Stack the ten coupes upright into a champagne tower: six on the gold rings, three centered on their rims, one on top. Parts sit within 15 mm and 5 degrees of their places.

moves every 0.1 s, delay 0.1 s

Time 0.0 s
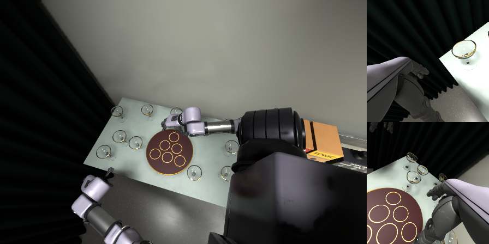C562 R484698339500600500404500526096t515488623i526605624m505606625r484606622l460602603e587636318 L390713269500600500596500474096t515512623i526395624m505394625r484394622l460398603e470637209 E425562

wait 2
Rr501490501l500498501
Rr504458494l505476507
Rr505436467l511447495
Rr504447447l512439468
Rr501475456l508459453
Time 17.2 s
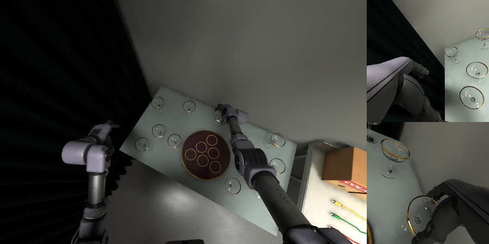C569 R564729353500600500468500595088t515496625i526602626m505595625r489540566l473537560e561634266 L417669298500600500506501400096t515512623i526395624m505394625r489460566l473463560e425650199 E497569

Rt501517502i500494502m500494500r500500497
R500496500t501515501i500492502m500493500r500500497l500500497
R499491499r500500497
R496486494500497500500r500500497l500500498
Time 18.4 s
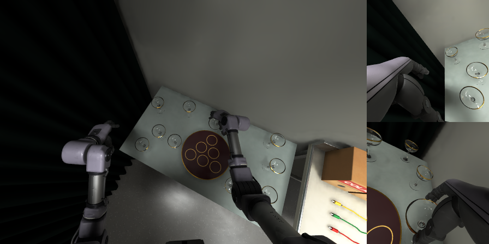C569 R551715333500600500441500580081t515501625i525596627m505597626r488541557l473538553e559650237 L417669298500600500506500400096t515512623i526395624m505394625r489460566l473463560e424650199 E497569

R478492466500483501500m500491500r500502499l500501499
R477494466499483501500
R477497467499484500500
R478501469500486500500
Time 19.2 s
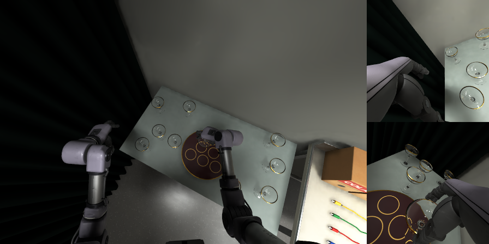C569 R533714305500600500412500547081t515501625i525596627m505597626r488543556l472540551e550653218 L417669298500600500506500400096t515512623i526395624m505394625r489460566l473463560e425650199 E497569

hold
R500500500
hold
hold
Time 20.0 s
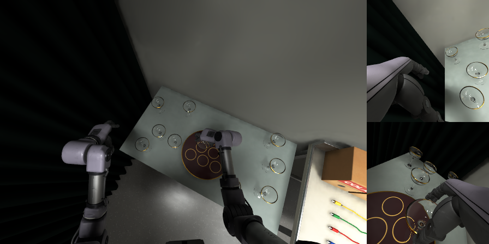C569 R532716304497600497410499544081t515501625i525595627m505597626r488543556l472540551e551653219 L417669298500600501506501400096t515512623i526395624m505394625r489460566l473463560e425650199 E497569

R503505502492500510500
R503506502491500511500
R503505501491500510500
R502505501492501509500
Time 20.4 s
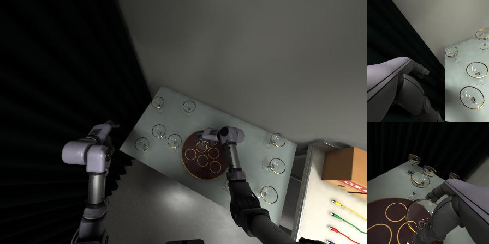C569 R533719304483597484411492545081t515501625i525596627m505597626r488543556l472540551e559652227 L417669298500600501506501400096t515512623i526395624m505394625r489460566l473463560e425650199 E497569

R502504501493501507500
R502502501495500505500
R501501500i501500500m499490500
hold
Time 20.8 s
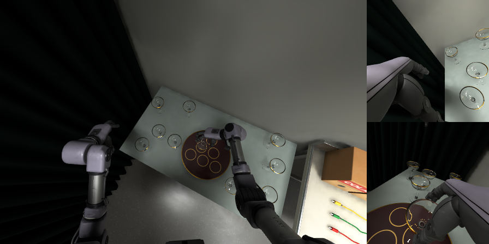C569 R533720304473593474412487546081t515501625i525596627m505597626r488543556l472540551e563651233 L417669298500600501506501400096t515512623i526395624m505394625r489460566l473463560e425650199 E497569

hold
Ri501500500m499490500
R500500500i501500500m499490500
R500503499i501500500m499490500
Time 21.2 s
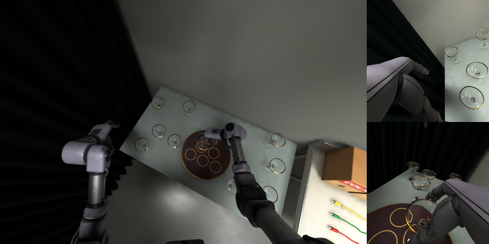C569 R533721304472592474412487546081t515501625i525596627m505597626r488543556l472540551e563651233 L417669298500600500506501400096t515512623i526395624m505394625r489460566l473463560e425650199 E497569

R500506499i501499500m499490500
R500506500i501499500m499490500
R500505500i501499500m499490500
R500503500i501501500m499490500
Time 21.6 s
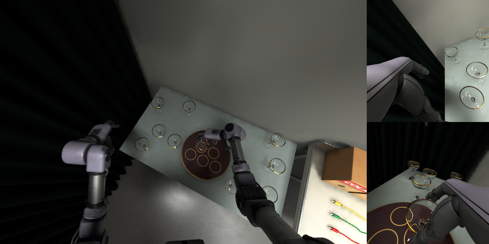C569 R533723304472592474412487546081t515501625i525596627m505597626r488543556l472540551e563651234 L417669298500600500506501400096t515512623i526395624m505394625r489460566l473463560e425650199 E497569

Ri502501499m499490500
R500501500i502501499m499490500
Ri501499500m499490500
Rt501513500i501498500m499489500
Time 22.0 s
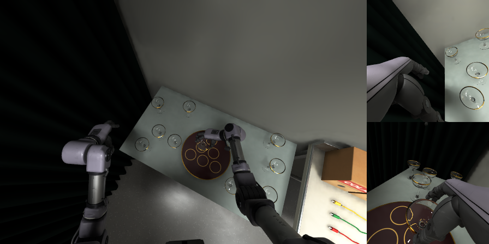C569 R533723304472593474412487546081t515501625i525597627m505597626r488543556l472540551e563651234 L417669298500600501506501400096t515512623i526395624m505394625r489460566l473463560e425650199 E497569

R499501499i501498501m499489500
Rt501510500i501498500m499492500
Rt500503500i501500500m500497500
Rt500499501i500501500m500501500
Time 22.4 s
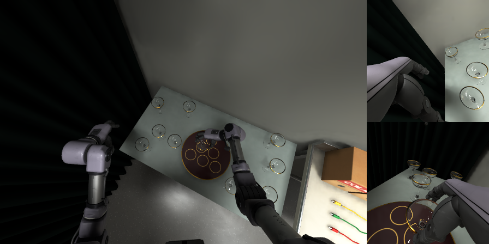C569 R533724304472593474412487546081t515501625i525596627m505598626r488543556l472540551e563651234 L417669298500600501506501400096t515512623i526395624m505394625r489460566l473463560e425650199 E497569

hold
Rt500499501i500501500m500501500
Ri500501500m500501500
Rt500497500i500503499m500503500
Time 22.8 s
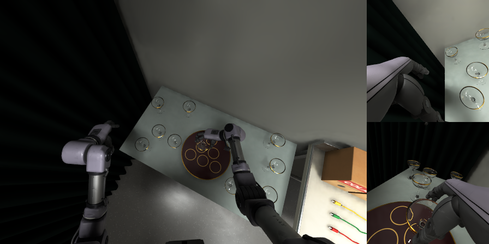C569 R533724304472593474412487546085t515499626i525598627m505599626r488543556l472540551e563651234 L417669298500600500506501400096t515512623i526395624m505394625r489460566l473463560e425650199 E497569

Rt500492498i500504499m500507500r500499503l500499502
Rt500490498i500504499r500499505l500499504
Ri501506498r500499505l500499504
Rr500499505l500499505
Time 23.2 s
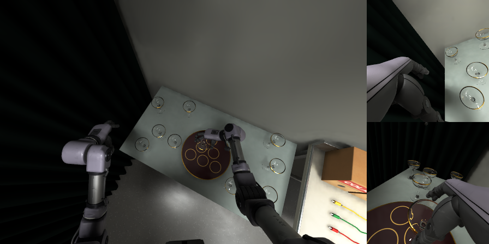C569 R533724303472593474412487546096t514491624i526602626m505606626r488542559l473539554e563651234 L417669298500600500506501400096t515512623i526395624m505394625r489460566l473463560e425650199 E497569

Rr500499505l500499504
Rt501499500r500498504l500499504
Rr500498503
Rr500499502
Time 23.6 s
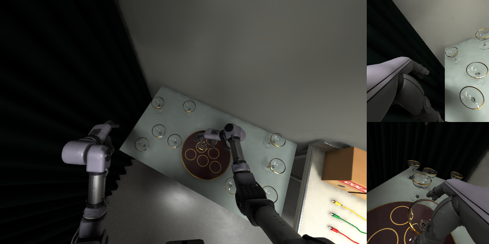C569 R533724303472593474412487546096t515488623i526603625m505606626r489541565l473538559e563651234 L417669298500600501506501400096t515512623i526395624m505394625r489460566l473463560e425650199 E497569

hold
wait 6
R500498500
R500496500
R500494500
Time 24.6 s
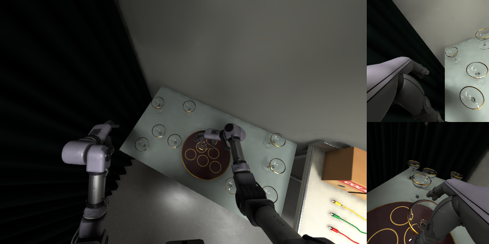C569 R533723304472593474412487546096t515488623i526603625m505606626r489540566l473538559e563651234 L417669298500600500506501400096t515512623i526395624m505394625r489460566l473463560e425650199 E497569

R500488500
R502483499
R512483496502500498500
R524485492504501495500
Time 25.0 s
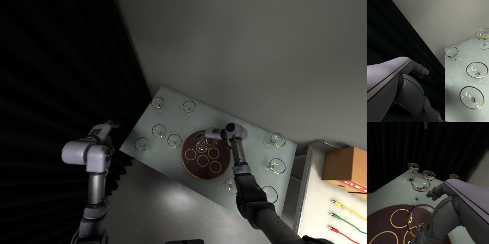C569 R534717303473593475412487546096t515488623i526603625m505606626r489540566l473538559e564651232 L417669298500600500506501400096t515512623i526395624m505394625r489460566l473463560e425650199 E497569

R536489487505502493500
R543492485507502492500
R547494484508502491500
R550495483508503491500
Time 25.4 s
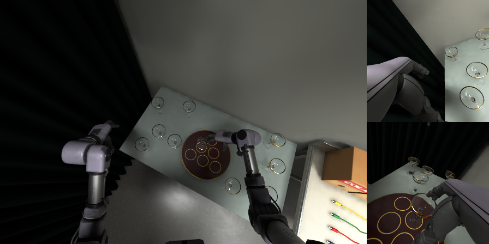C569 R551713298483597485412492548096t515488623i526603625m505606626r489540566l473538559e574652220 L417669298500600500506500400096t515512623i526395624m505394625r489460566l473463560e424650199 E497569

R551496483507503491500
R551497484507502491500
R551498483506502492500
R551499483505502494500
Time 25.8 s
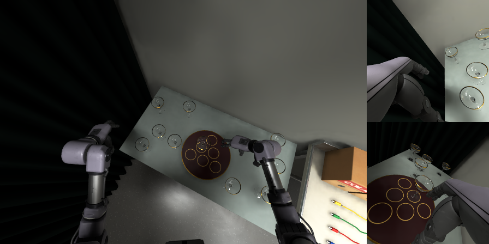C569 R577711290497600497414499551096t515488623i526603625m505606626r489540566l473538559e597644204 L417669298500600500506500400096t515512623i526395624m505394625r489460566l473463560e424650199 E497569

R552500484
R551500485501501499500
R552501485
R553502484500502500500
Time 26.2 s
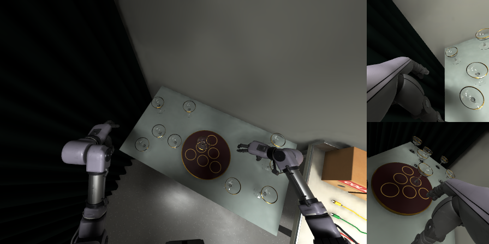C569 R597711285500600500415500552096t515488623i526603625m505606626r489540566l473538559e613633200 L417669298500600501506501400096t515512623i526395624m505394625r489460566l473463560e424650199 E497569

R553502484
R553503484500501500500
R552505484500501500500
R551506484
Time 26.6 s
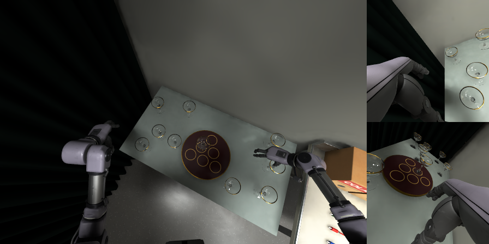C569 R620712278500600500416500554096t515488623i526603625m505606626r489540566l473538559e627619202 L417669298500600501506501400096t515512623i526395624m505394625r489460566l473463560e424650199 E497569

R546508486500501500500
R540511488
R530513491499501500500
R519514494
